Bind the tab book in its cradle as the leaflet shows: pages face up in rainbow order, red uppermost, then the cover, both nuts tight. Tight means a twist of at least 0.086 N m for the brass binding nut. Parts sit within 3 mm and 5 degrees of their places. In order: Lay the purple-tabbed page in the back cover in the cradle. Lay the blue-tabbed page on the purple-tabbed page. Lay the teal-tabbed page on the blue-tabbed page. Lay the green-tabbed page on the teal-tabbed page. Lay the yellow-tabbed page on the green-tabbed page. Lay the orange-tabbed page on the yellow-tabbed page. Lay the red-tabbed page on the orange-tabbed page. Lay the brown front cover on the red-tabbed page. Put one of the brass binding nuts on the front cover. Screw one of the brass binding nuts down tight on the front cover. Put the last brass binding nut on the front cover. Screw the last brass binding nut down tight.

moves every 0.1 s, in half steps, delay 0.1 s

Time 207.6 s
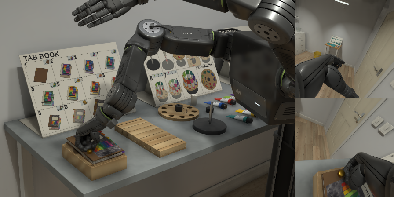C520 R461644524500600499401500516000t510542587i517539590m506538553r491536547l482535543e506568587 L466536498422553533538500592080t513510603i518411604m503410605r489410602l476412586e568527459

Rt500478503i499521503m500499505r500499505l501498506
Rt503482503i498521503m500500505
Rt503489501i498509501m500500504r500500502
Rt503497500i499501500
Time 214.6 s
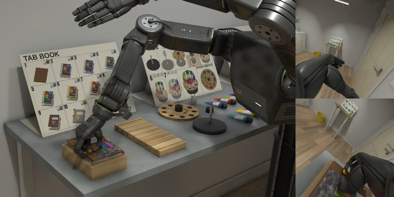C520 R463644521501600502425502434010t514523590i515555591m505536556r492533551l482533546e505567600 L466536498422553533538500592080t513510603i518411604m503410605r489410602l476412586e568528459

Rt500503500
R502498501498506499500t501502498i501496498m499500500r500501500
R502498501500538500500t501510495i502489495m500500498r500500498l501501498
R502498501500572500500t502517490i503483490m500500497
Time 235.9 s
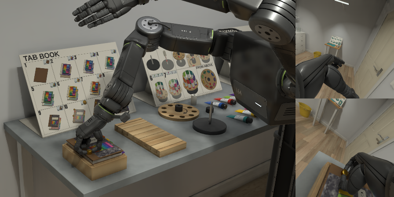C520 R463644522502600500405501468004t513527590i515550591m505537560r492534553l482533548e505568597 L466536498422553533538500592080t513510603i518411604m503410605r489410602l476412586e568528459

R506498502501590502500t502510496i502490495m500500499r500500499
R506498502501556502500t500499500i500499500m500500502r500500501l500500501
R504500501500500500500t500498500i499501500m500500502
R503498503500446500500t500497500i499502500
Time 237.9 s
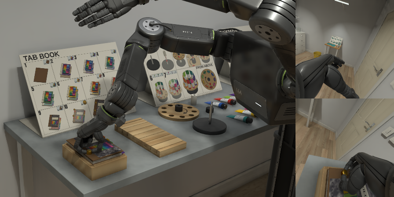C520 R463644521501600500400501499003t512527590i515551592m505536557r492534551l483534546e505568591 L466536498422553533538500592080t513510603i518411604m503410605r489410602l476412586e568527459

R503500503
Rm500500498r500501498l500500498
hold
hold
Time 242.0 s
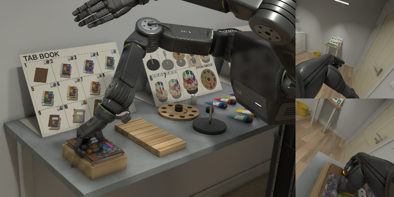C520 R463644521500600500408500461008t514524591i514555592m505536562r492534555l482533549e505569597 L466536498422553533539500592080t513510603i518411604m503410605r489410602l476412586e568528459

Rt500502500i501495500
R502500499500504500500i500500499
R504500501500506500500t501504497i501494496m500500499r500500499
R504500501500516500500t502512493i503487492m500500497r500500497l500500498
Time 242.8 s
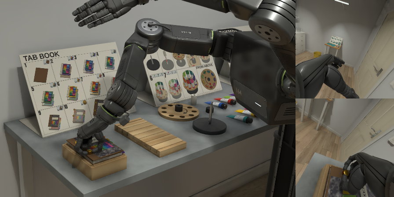C520 R463644521500600500402500478003t511528590i517551591m505537559r492534553l482533548e505569594 L466536498422553533538500592080t513510603i518411604m503410605r489410602l476412586e568528459

R501498504500544500500t507519488i504480486m500500497r500500498l501500498
R501498504500544500500r500500498l500500498
R503498505502544501500i504480486m500500498r500500498
R503498505502532501500m500500498r500500498l500500498
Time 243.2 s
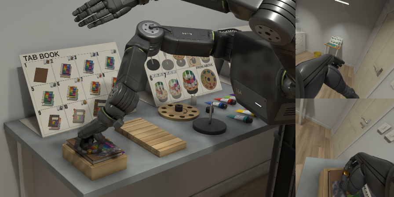C520 R463644521501600500400501505004t513527590i515551592m505537555r492534550l483533545e505570589 L466536498422553533538500592080t513510603i518411604m503410605r489410602l476412586e568528459

hold
hold
Rm500501499r500501499l500501499
hold
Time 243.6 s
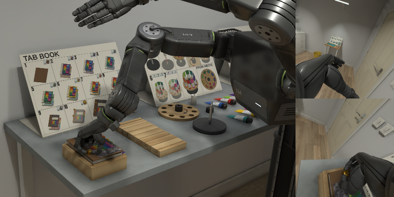C520 R463644521500600501401500515004t513527590i515551592m505537554r492534549l482533544e506570586 L466536498422553533538500592080t513510603i518411604m503410605r489410602l476412586e568527459

Rt504516491i503483489
R502498507500504500500t502506497i501493497
Rt500499500i500501500m500499501r500499501l500499500
R502500507500490500500
R503500505498472499500t499498500i499502500
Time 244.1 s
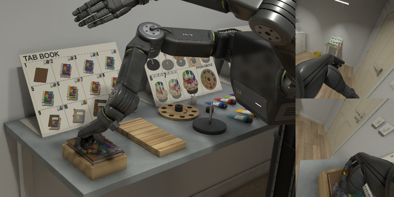C520 R463644521500600501401500516004t514527590i516551592m505538553r492535548l482534543e506570585 L466536498422553533538500592080t513510603i518411604m503410605r489410602l476412586e568527459

R501498504498458499500t499497500i499503500
R501498502498454499500t499495501i499505500m500500501l500500501
R499498502499452502500t500497500i499505500m500500504r500500503
R500498500499452502500t501498500m500500505l500500503
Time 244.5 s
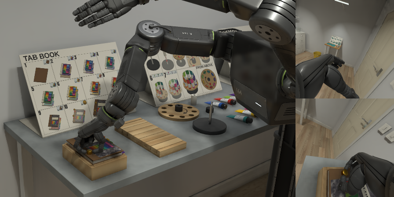C520 R463644522501600500400501496009t513524590i515554592m505537554r492534549l482533543e505570590 L466536498422553533539500592080t513510603i518411604m503410605r489410602l476412586e568528459

R502498501500452500500m500500505r500499503
R502498501500454500500t501502500i500498500m500500505r499500504l500500505
R501498502498468499500t501505500i501495500
hold
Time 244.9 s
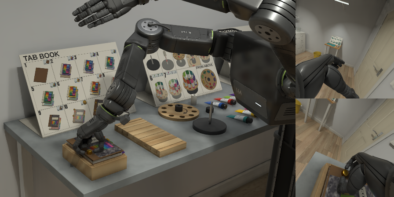C520 R463644521500600501406500467012t514522590i514557592m505536560r492533553l482533547e505569596 L466536498422553533539500592080t513510603i518411604m503410605r489410602l476412586e568528459

R502500501498498499500i501495500
R502500501500502500500t500497500i500495500
Ri500495500
R502500501500504500500t501504497i501494497m500500499
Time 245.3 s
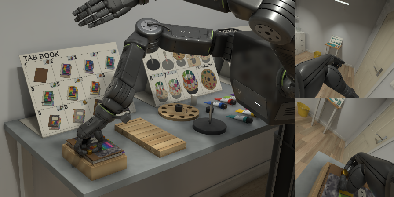C520 R463644522500600500408500461006t514525591i515552592m505536562r491533555l482533550e505569598 L466536498422553533538500592080t513510603i518411604m503410605r489410602l476412586e568528459

R504500501500516500500t502514493i503488492m500500498r500500498l501500498e501496482
R506498502500530500500t502521489i504482487m500500497
R506496502500540500500t502519490m500500497r500500497
R504498499500542500500t502520489i500481486m500500497l501500498
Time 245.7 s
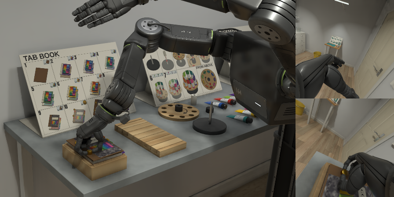C520 R463644522500600500405500469004t515526590i519550591m505536560r491533554l482533548e505569596 L466536498422553533538500592080t513510603i518411604m503410605r489410602l476412586e568527459

R504498501500544500500m500500497r500500498
R503498503500544500500r500500498l500500498
R503498503500544500500m500500497r500500498l500500498
R503500503502544501500
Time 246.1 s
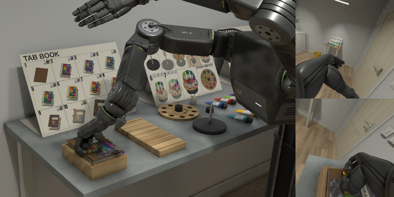C520 R463644521500600500400500495003t511527590i516550592m505536557r491533551l482533546e505569591 L466536498422553533538500592080t513510603i518411604m503410605r489410602l476412586e568527459

R503500503502532501500t507519488m500500498r500501498l500501498
hold
Rt509519488m500501498r500501498
hold
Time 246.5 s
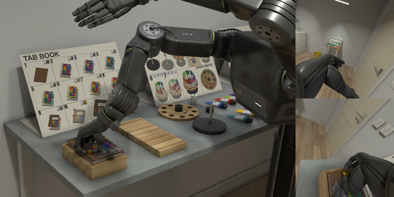C520 R463644521500600500401500515003t510527590i516550592m506536554r492534549l482534544e506570586 L466536497422553533538500592080t513510603i518411604m503410605r489410602l476412586e568527459

hold
R501498502500500500500
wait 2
Rt510520487r500501499l500501499
R501498502500500500500
hold
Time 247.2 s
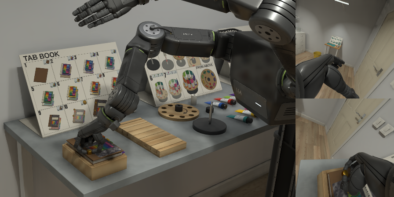C520 R463644521500600500401500515004t510527590i516550592m506537553r492535548l482535543e506570586 L466536498422553533538500592080t513510603i518411604m503410605r489410602l476412586e568527459

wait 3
R503498503500500500500t506511495i501489494r500501500
R503498505500498500500t499500500i500499500r500500499
R503498505500494500500t500499500i500501500r500499500
R503494505500492500500t500498500i500502500r500499500
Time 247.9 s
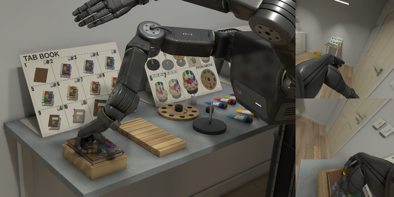C520 R463644521500600500401500513005t510526591i517550592m506537553r492535547l482535543e506570586 L466536498422553533538500592080t513510603i518411604m503410605r489410602l476412586e568527459

R501484502500488500500t501498500i500503500
R501474502498486499500t500497500i500503500
R501460502498486499500t501493501i499507500m500499504r500500503l500499503
R500454506498484499500t502495500i498506500m500499506
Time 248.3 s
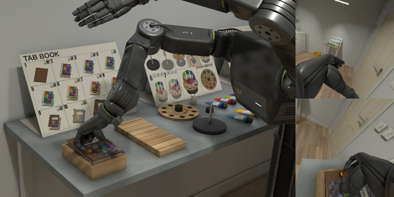C520 R463641522500600500400500506009t511524590i517554592m506537553r492534547l482535543e506568588 L466536498422553533539500592080t513510603i518411604m503410605r489410602l476412586e568527459

R494462530498476499500m500499506r500499506l501498505
R486478554496466499500t502500499m500500505l500499502
R479490577494460498500m500500504
R477496587493456496500t501501500r500500502l500500501
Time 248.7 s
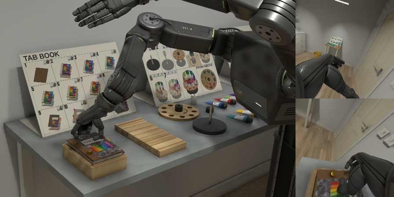C520 R461635527500600499401500489015t513519590i515559592m506536560r492533553l482533547e505564597 L466536498422553533539500592080t513510603i518411604m503410605r489410602l476412586e568528459

R476500589493454496500
R477500587492454498500
R477500587494454498500r500500501l500500501
R477500587494454498500l500500501
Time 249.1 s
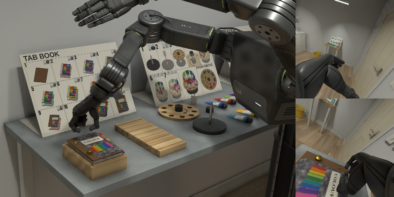C520 R457635543503600495408501462015t514520590i515559592m505536562r492533555l482533548e507565617 L466536498422553533539500592080t513510603i518411604m503410605r489410602l476412586e568528459

R478504581494456498500l500500501
R479508571494462498500l501500502
R486522552496472499500
R492532531498482499500
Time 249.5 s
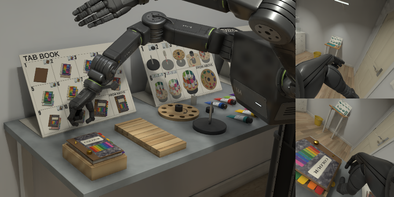C520 R453637557506600493420501440014t514520590i515559592m505536562r492533555l482533550e511568630 L466536498422553533539500592080t513510603i518411604m503410605r489410602l476412586e568528459

R498534514
R501526504
R502518501500500500500
hold
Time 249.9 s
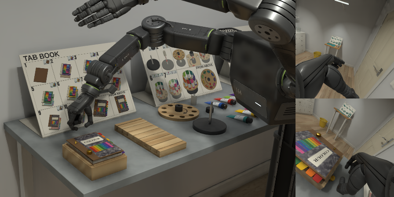C520 R452642560507599493424501435014t514520590i515559592m505536562r492533555l482533550e512572632 L466536498422553533538500592080t513510603i518411604m503410605r489410602l476412586e568528459

hold
R504500499
hold
hold
hold
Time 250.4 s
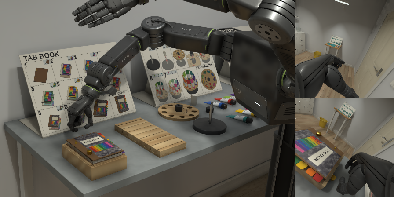C520 R452643560507599492424500435014t514520590i515559592m505536562r492533555l482533550e511573632 L466536498422553533538500592080t513510603i518411604m503410605r489410602l476412586e568528459

hold
hold
R503496497e498494493
hold
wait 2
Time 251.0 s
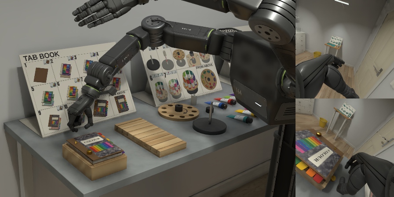C520 R452643559507599492424500435014t514520590i515559592m505536562r492533555l482533550e511572632 L466536498422553533538500592080t513510603i518411604m503410605r489410602l476412586e568528459

R504516499
R505532497
R505544495
R504546493
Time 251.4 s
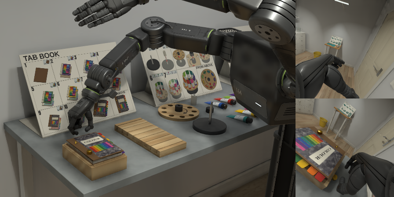C520 R452647559507599492424500435014t514520590i515559592m505536562r492533555l482533550e511573631 L466536498422553533538500592080t513510603i518411604m503410605r489410602l476412586e568528459

R504544493
R503540495
R505532497
R505526497
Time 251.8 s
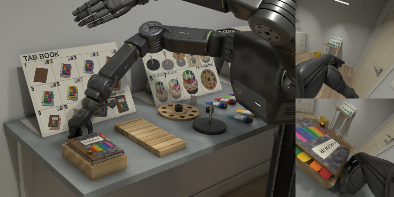C520 R452654558507599492424501435014t514520590i515559592m505536562r492533555l482533550e510577629 L466536498422553533538500592080t513510603i518411604m503410605r489410602l476412586e568528459

R505522497
R505520497
hold
hold
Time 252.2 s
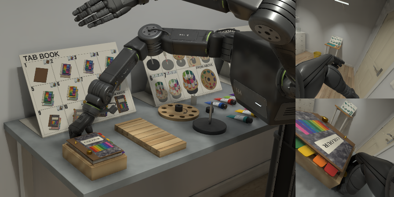C520 R453659558507599492424501435014t514520590i515559592m505536562r492533555l482533550e509579628 L466536498422553533538500592080t513510603i518411604m503410605r489410602l476412586e568528459

hold
Rt501502500i500497499
Rt501505500i500494499
hold
Ri500495500
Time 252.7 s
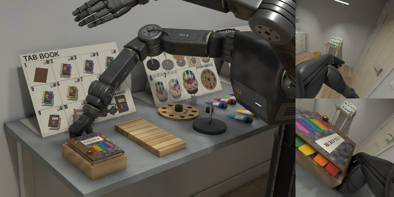C520 R453659558507599492424500435012t514522590i515557591m505536562r492533555l482533550e509580627 L466536498422553533538500592080t513510603i518411604m503410605r489410602l476412586e568528459

Ri501496500
Rt500501500i501495500
Rt500502500i501495500
Rt500502498i500497498
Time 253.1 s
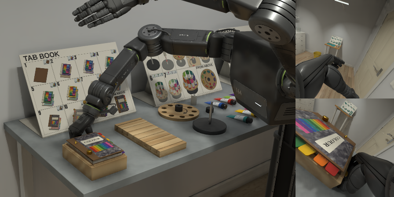C520 R453659558507599492424500435006t515525591i515551592m506536562r492533555l482533550e509580627 L466536498422553533538500592080t513510603i518411604m503410605r489410602l476412586e568528459

Rt501510495i502491495m500500498r500501498l500500498
Rt502516491i503486490m500500497r500500497
Rt502517491i503485490
R502488501t503519490i503483489m500500497r500500498l500500498
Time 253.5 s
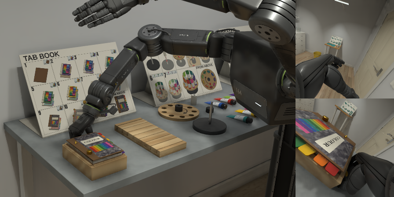C520 R453659558507599492424500435004t515526590i516550591m506536560r492534554l482533549e509580627 L466536498422553533538500592080t513510603i518411604m503410605r489410602l476412586e568528459

R502474501t502515492i503486492m500500497r500500498
R501454502t501510495i502490495r500500498l501500498
R501440504m500500497r500500498l501500498
R499428504r500500498e507468514
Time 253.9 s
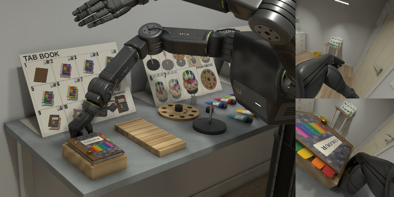C520 R453655558507599492424500435004t515526590i515550592m506536557r492533551l482533547e510578629 L466536498422553533538500592080t513510603i518411604m503410605r489410602l476412586e568528459

R500424500m500500498r500500498l500500498e507466512
R500426492498502499500e502464501
R501434480500506500500m500501498r500501498l500500498
R501452459500516500500
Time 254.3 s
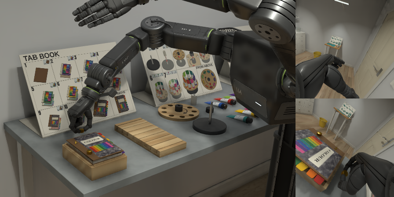C520 R452643558507599492423500436004t515526590i515550592m506536554r492533549l482533545e511572631 L466536498422553533538500592080t513510603i518411604m503410605r489410602l476412586e568527459

R498470437500524500500
R496486420500532500500
R494496414500534500500r499501499l500501500
R495504426500528500500t502511495i502489494
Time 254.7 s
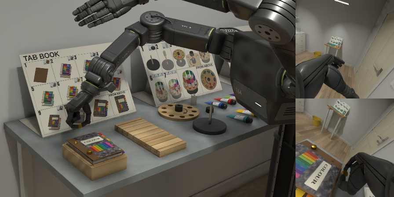C520 R452637551506599491417500444005t515526590i515550592m506537553r492534548l482533543e509567624 L466536498422553533538500592080t513510603i518411604m503410605r489410602l476412586e568528460

R498508446499520502500t502513494i503487493
R501510471499512502500t502515492i503486491r500501500l500501500
R503508490t501515493i503487492l500501499
R502506499t501510495i502491495m500501499r500501499
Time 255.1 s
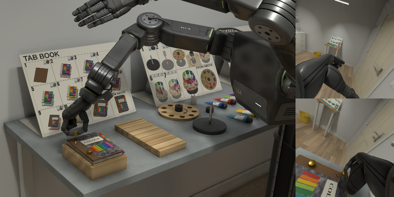C520 R450638538505599490409500459005t515526590i515550592m506537553r491535547l482534543e506567613 L466536498422553533538500592080t513510603i518411604m503410605r489410602l476412586e568528460

R502504501
hold
hold
hold
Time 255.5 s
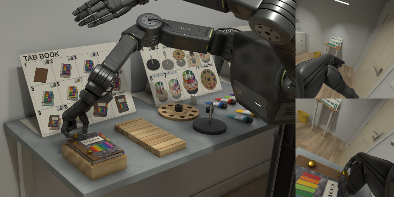C520 R450639538504599490409500459005t515526590i515550592m506538552r492536546l482535542e506567612 L466536498422553533538500592080t513510603i518411604m503410605r489410602l476412586e568528459

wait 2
R503504497
R503508495
R503512495500502500500
R503512497
R502510499
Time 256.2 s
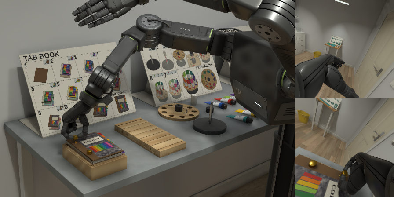C520 R450640537504599490409500460005t515526590i515550592m506538552r492536546l482535542e506568612 L466536498422553533538500592080t513510603i518411604m503410605r489410602l476412586e568528459

R502508499
R502506499
R502506501
hold
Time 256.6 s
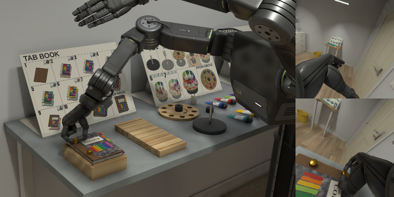C520 R450642537504599490408500460005t515526590i515550592m506538552r492536546l482535542e505569611 L466536498422553533538500592080t513510603i518411604m503410605r489410602l476412586e568528459

R502504501t501512494i502488493m500500501
Rt501513494
Rt501515493i502487492
Rt500512494i499489493
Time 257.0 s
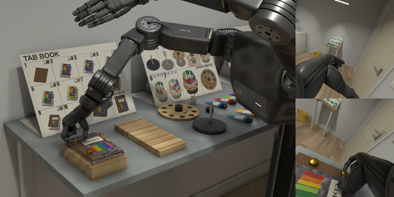C520 R450643537504599490408500460005t516526590i518549592m506538553r492536546l482535542e505570611 L466536498422553533538500592080t513510603i518411604m503410605r489410602l476412586e568528459

Rt501513494i500488492
Rt501516492i503486491
Rt500511495i502490494m500500499
Rt501510495
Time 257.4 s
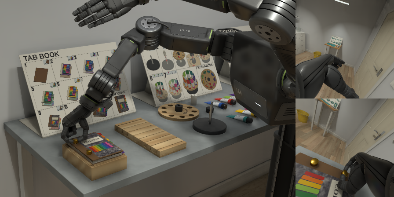C520 R450643536504599490408500460005t516526591i515550592m506538553r492536546l482535542e505570611 L466536498422553533538500592080t513510603i518411604m503410605r489410602l476412586e568528459

Rt500508496i501492495
Rt500503499i501497499m500500501
Rt500499500i501500500m500500501
Ri500502500
Rt500498500
R504500501t500497500i500503500
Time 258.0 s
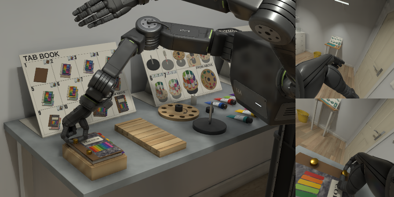C520 R450643537504599490408500460006t516525591i516550592m506538553r492536546l482535542e505570611 L466536498422553533538500592080t513510603i518411604m503410605r489410602l476412586e568528459

Rt499494501i499507500m500499501r500499501l500499501
Rt499496500i499506500m500499504r500499503l500499503
Rt499499500m500500505r500498506l501498504
Rm500500505l501499505
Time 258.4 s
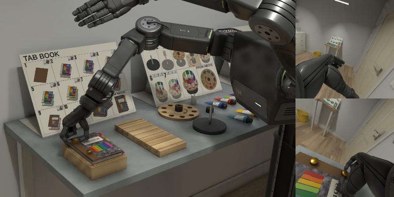C520 R450643537504599490408500460014t515520591i515557592m506537554r492535547l482534543e505570611 L466536498422553533538500592080t513510603i518411604m503410605r489410602l476412586e568528459

Rm500500505l500499502
Rr500500502l500500501
R502498501502496501500m500499503r500500502l500500501
R502498501503486503500
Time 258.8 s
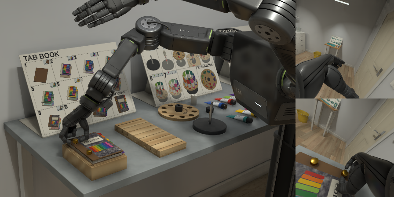C520 R450643537504599490408500460014t515521591i514558592m506537561r492534553l482533547e505570611 L466536498422553533538500592080t513510603i518411604m503410605r489410602l476412586e568528459

R502498501507474506500r500500502
R502498501509466506500l500500501
R502500501509464506500l500500501
R502500499509464506500l500500501
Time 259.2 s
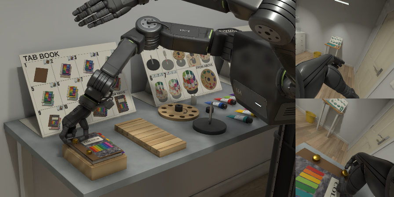C520 R450643537503600494414500448014t515521591i514558592m506536562r492534555l482533548e505570611 L466536498422553533538500592080t513510603i518411604m503410605r489410602l476412586e568528459

R504500499509466506500t500503500i500497500l500500501
Rt500505500i500495500
Ri501495500
R504498501500500500500i501495500
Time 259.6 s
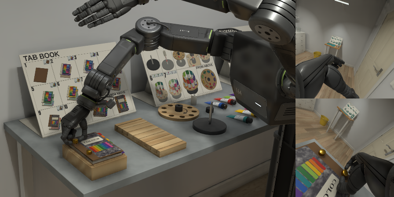C520 R450643537500600500426500432010t515523591i514556592m506536562r492534555l482533550e505570611 L466536498422553533538500592080t513510603i518411604m503410605r489410602l476412586e568528459

R502498501500508500500t500502500i501495500
R502496501500530500500i500495500
R502496501500552500500t500498499i500499499
R504498501500572500500t500506496i501492495m500500499r500500499l501500499
